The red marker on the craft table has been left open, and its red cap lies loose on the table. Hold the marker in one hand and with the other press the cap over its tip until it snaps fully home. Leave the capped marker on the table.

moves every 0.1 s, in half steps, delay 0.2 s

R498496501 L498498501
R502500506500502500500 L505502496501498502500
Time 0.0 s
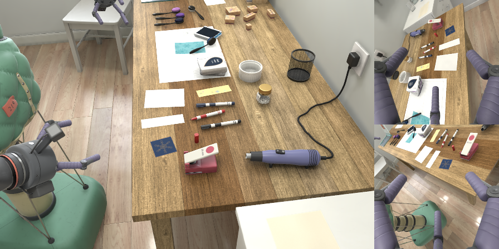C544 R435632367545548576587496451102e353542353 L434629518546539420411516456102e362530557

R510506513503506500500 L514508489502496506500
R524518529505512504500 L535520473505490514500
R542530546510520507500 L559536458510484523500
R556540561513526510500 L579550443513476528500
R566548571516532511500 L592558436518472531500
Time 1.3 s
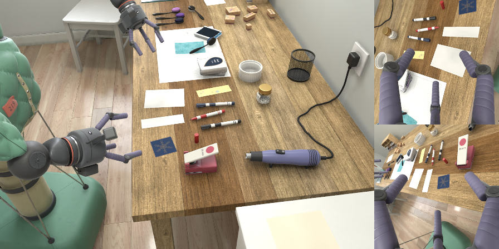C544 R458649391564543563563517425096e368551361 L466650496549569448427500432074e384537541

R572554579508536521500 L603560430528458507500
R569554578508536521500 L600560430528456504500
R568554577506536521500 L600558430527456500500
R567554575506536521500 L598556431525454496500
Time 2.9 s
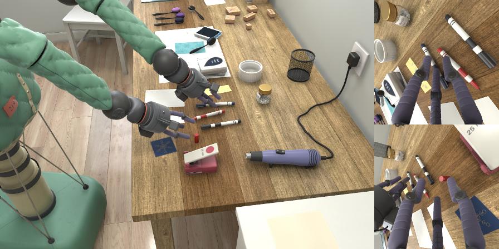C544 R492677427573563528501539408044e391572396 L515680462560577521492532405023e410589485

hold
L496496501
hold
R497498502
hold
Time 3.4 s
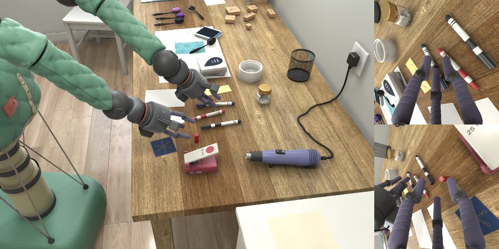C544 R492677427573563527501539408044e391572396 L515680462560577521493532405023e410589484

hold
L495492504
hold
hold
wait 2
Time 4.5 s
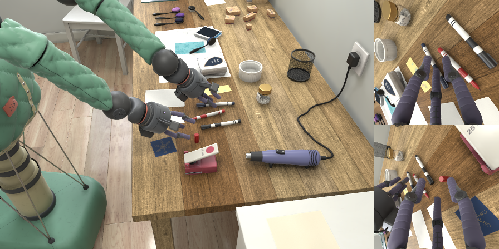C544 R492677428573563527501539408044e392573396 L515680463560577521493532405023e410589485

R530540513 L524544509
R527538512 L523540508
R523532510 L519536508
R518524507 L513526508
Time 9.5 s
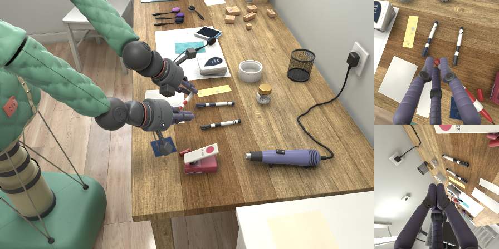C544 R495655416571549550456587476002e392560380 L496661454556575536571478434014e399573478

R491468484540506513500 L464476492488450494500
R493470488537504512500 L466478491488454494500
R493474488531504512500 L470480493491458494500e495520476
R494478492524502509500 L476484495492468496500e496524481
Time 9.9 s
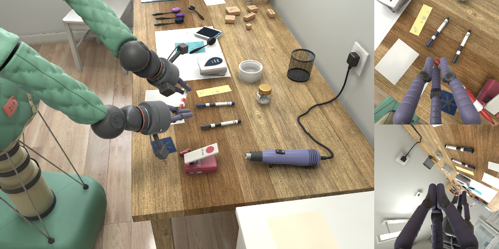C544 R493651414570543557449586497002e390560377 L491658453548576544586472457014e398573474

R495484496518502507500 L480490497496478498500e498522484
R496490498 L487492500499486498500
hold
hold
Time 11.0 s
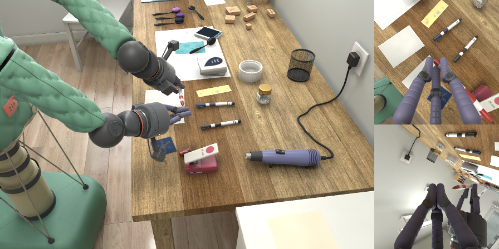C544 R493647411568537563444582512002e389561374 L486655451539577551592468478014e397576470

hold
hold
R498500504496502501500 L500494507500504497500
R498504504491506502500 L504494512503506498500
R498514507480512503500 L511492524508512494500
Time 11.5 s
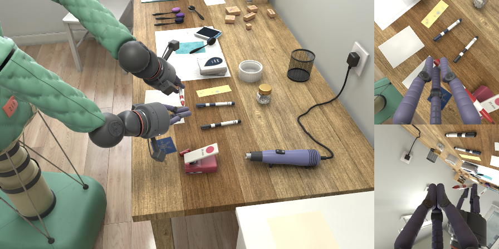C544 R493647411568537563444582512002e389561374 L486656451539577551592468478014e397576471

R496522508469516506500 L517490535513518490500
R494530509462520509500 L521486544516522488500
R493534508458522511500 L522486549520524487500
R492538509458522517500 L525484554520526487500
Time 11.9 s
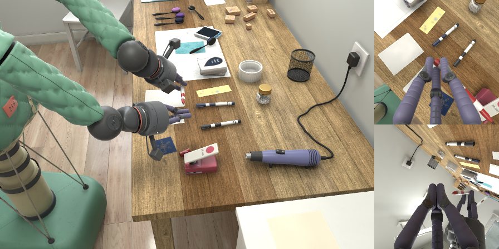C544 R493650412571544555443582507002e389559376 L488655455545573551589466471014e397575472

R490542507457520520526 L528486554522528486500
R490542510456516525500 L529484556522528486500
R487544510459514529500 L528486554524530485500
R488542511463508533500 L527484555524530485500
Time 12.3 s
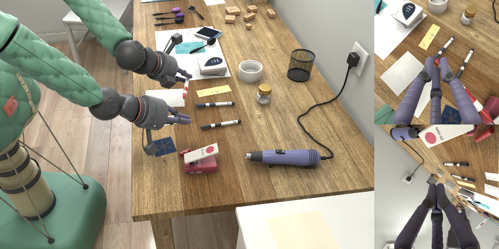C544 R492656413572560535437578496002e389555382 L493653463557564552582464455014e396573477

R485542514465504537500 L525484554524530485500
R487540512467498540500 L527484552521528484500
R488538511467494540500 L526486551521526484500
R487538510470490540500 L526486548519526486500
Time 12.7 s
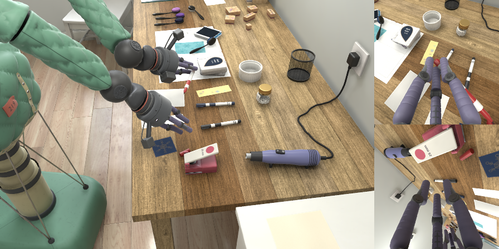C544 R491664414561577518424564484028e391555390 L497651471570553549570465438014e395572484

R487536512473484540500 L524488545520526487500
R487532510476482541500 L521486544519524488500
R488530511477478540500 L520486543519522488500
R487530510477476540500 L520486540519522488500
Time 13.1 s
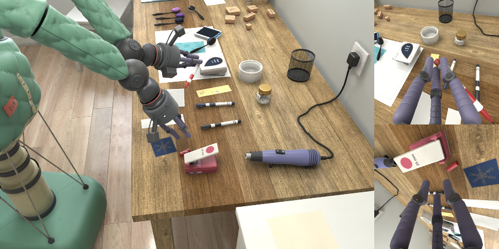C544 R490670415542590507414543471028e396558396 L502650478580542544558467425014e394572490

R487528510479474538500 L519488538516522488500
R489524508479476536500 L517488535514520489500
R490520507481478532500 L514490532513518490500
R491516504485482524500 L511490524511512492500
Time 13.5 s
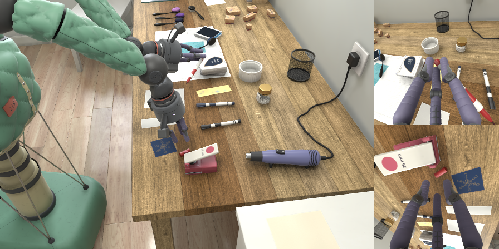C544 R488675417522598500412520456028e401567403 L505648484587533537547472416014e393573496

R492510503489486516500 L508494517508510494500
R496504501494492509500
L501494504502502499500
hold
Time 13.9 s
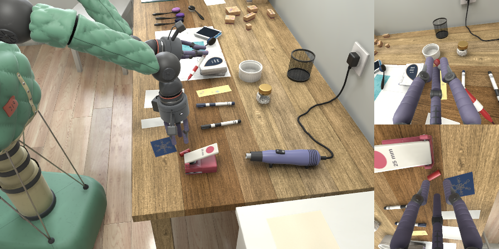C544 R487678417510599494415505447028e404576408 L507647488590528533540475412014e393574500

hold
L497496500
hold
hold
hold
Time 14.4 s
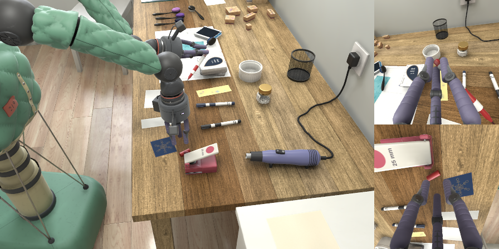C544 R487678417508599493416503446028e405578409 L507647488591527532539475411014e393574501

hold
R498496497 L498496497
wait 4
R497506500
R497518500
R498538497
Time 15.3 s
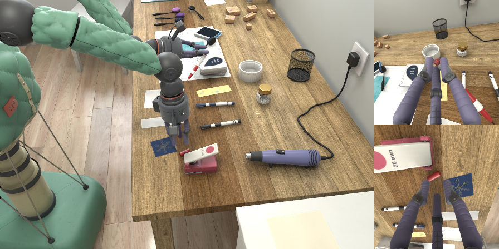C544 R487678417508599493416503446028e405578409 L507647488591527532539475411014e393574500

R499554496
R501562494499500498500
R501560494
R499546496
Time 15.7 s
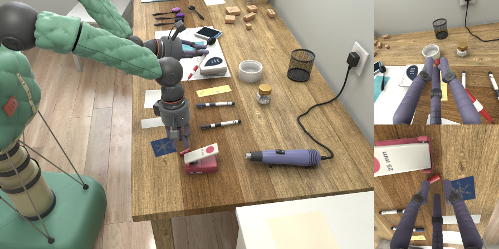C544 R488683417508599493416503446028e405582409 L507647488591527532539475411014e393574500

R498532497
hold
R497506500
hold
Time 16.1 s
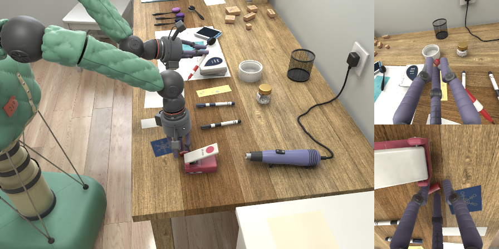C544 R488692416508599493416503446028e406589410 L507647488591527532539475411014e393574500

R497498500500500500472
hold
hold
hold
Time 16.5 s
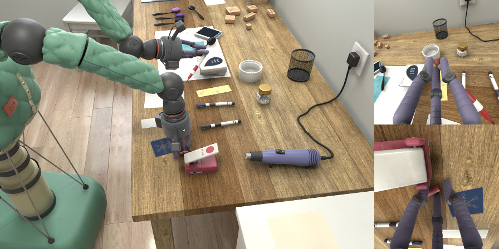C544 R488693416509599493416503446028e406590410 L507647488591527532539475411014e393574500

R497496500
hold
hold
hold
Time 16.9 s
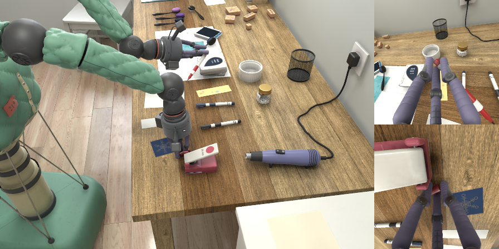C544 R488693416508599493416503446018e406590410 L507647488591527532539475411014e393574500

hold
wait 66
R497482500 L492496493504502499500
R496466501500500497500 L485496484508506497500
R490442507504502489500 L471496464515512494500
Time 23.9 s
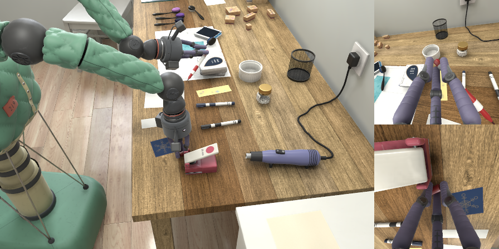C544 R488693416509599493416503446016e406590410 L507647488591527532539475411014e393574500

R480430513507506480500 L460496450521518492500
R470436520512508469500 L455498444524520492500
R460454527515508461500 L456498445524520492500
R453474533519504456500 L460498447521520492500
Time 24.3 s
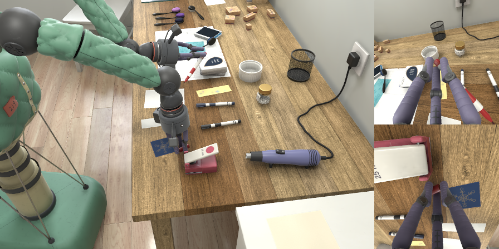C544 R488687417513599494416508447016e405581408 L504647484593523530534480408014e391574499

R451484537523500455500 L463498451518520491500
R449488541529494458500 L463498451518520491500
R447490545535490463500 L461498449518520491500
R443492548541484471500 L463496451516520491500
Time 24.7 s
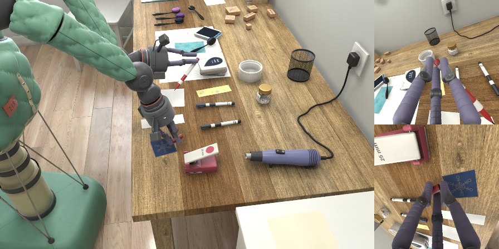C544 R482681421534594501418530451016e399564402 L498647476596516522524490403014e389575498

R441494547543480477500 L463498451516522491500
R441496545545478486500 L465496454513522490500
R446496541546476491500 L466498458513520490500
R452496539546476495500 L471496462510518490500
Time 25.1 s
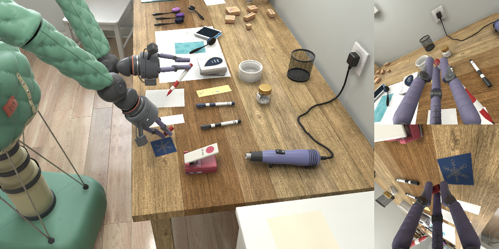C544 R475680427550584521429553454016e391561396 L493647468599510513513498401014e387575497

R454496535547474499500 L471498464508518491500
R455496534548476504500 L472498466508516491500
R457494530548476507500 L473498468508516491500
R459494529548476507500 L474498469508516491500
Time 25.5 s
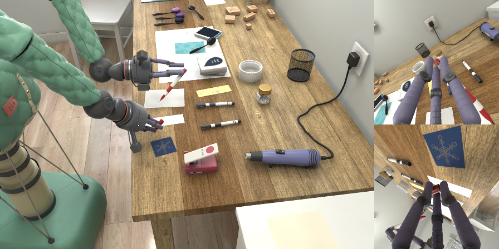C544 R468680433549574546436566461016e391562388 L488648461600505503503504400014e385576496

R460494527546478508500 L476498471507516492500
R464494525544480509500 L478498474507514492500
R468492521540482510500 L479498476505512494500
R475494516532486509500 L484498482504510495500
